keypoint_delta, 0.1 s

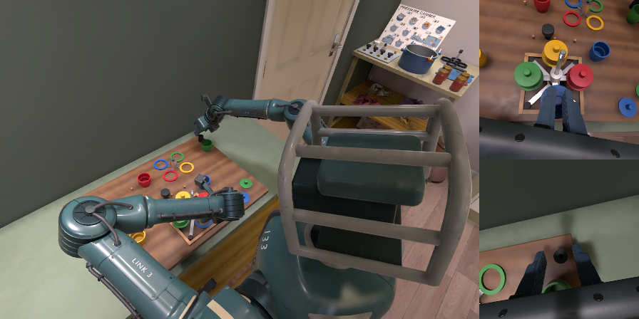R -92 773 925, -37 87 34, 69 2 72, 38. L -45 710 493, -36 78 50, 81 1 58, 11. Base. Camera 849, 7 71 70, 100 -9 0

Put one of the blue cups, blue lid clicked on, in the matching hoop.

R500500500 L500505501492500495509500507 B500500500
